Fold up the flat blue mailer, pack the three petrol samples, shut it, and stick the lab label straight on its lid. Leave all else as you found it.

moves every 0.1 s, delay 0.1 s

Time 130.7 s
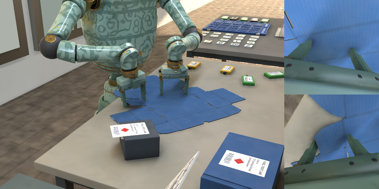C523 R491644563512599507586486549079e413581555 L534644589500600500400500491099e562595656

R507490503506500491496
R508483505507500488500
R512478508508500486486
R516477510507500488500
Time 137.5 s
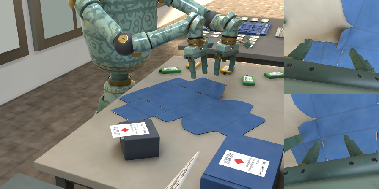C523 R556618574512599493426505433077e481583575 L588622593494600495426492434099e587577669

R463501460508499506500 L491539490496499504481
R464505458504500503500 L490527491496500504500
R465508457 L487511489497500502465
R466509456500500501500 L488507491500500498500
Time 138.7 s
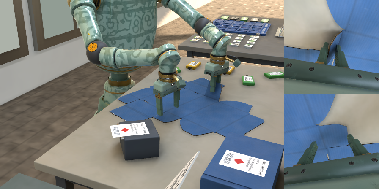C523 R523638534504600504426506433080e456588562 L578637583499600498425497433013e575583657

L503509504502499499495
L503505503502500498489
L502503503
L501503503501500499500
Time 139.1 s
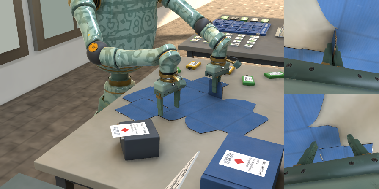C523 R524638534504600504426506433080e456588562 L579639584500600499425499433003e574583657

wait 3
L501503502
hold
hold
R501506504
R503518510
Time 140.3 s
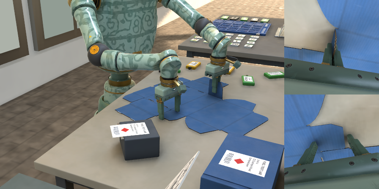C523 R525645538504600504426506433080e456591564 L579639584500600500426500433002e574583657

hold
hold
hold
hold
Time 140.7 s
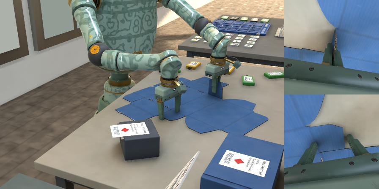C523 R525645538503600503426505433079e456591564 L579639584500600500426500433002e574583657

R502502502
R504501504
R507501507
R509501508
R507499506
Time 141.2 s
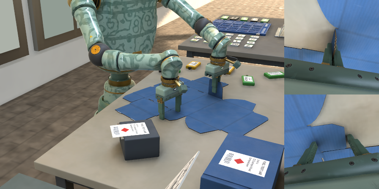C523 R526645539503600503426504433080e457591565 L579639584501600500426500433002e574583657

R505496504
R504491504
R504487504
R506483505
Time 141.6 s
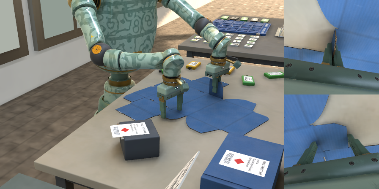C523 R527643540503600503426504433081e458591565 L580639584501600501426501433002e574583657

R508481507
R509480509
R508482508
R495493496503500497500
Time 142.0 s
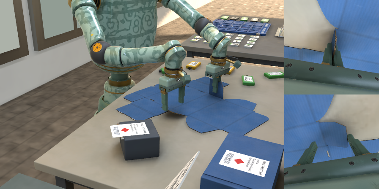C523 R529636542503600503426504433081e459588563 L580639585502600501426502433002e574583657

R481506482504500496500
R481518482504500496500
R491526491
R500522501501500498500
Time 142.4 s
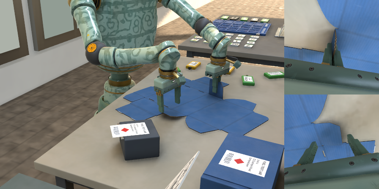C523 R524637537508599508426511433080e454589562 L580639584501600500426501433002e574583657

R506511507501500498500
R509503509502500498500
R510499509502500498500
R508495506504500495500
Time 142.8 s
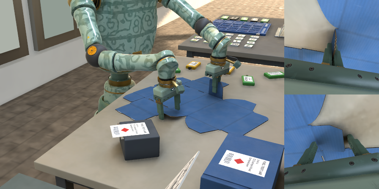C523 R525644539510599510426514434080e454592564 L580639584501600500426501433002e574583657

R504489503507500492496
R505483504509500490500
R507478507509500489485
R511477511508500491500
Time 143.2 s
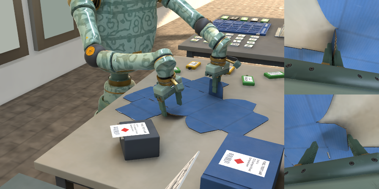C523 R528639541521596519429528436076e453592563 L580639584501600500426501433002e574583657

R514480513506499494488
R517485515
R519492517501500499493 L499503501499500501518
R520501518
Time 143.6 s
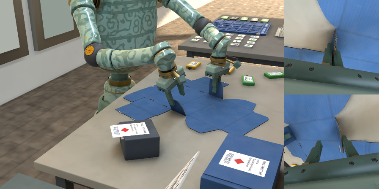C523 R534631546530592527432540438052e454591563 L580639584501600500426501433002e574583657

R519509518
R517516517 L500499500500500500500
R513520513 L499498500499500501500
R509520509 L497491500492500509500
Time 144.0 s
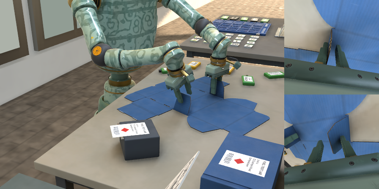C523 R542634554530591527432540439045e460592567 L580640584500600500426500433021e574584657

R506518506 L493483498485500517524
R503510504 L482481487482500520500
L471487476483500519500
L473501476490500512500
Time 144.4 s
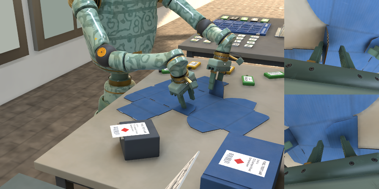C523 R546641556530592527432540438045e463594570 L576634582480596481428472436045e578586664

R498499499 L482514484
R493486494498500503500 L489519491
R486471488495500506500e496491489 L495515496500500499500
R478465481491500509500 L503494504502500497500
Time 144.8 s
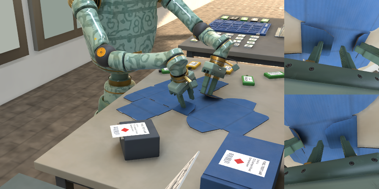C523 R544638555528592526431538438045e462593569 L567638574470591473432459439045e572589661

R473466477489500512500 L513474512505500494500
R477469479489500513500 L522466520508500490500
R483474484490500512500 L526466524511500488500
R490484491493500508500 L523469521512500487500e513478497
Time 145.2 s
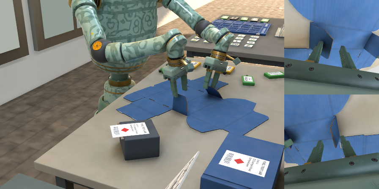C523 R535624547513598512427518434045e460585561 L572630579478595479429470436045e577585662

R494494499497500503503 L516474519511500488504
R480498511 L501484528508500492500
R464498520500500501508 L488492541504500496507
R457498525499500502500 L481497548502500498500
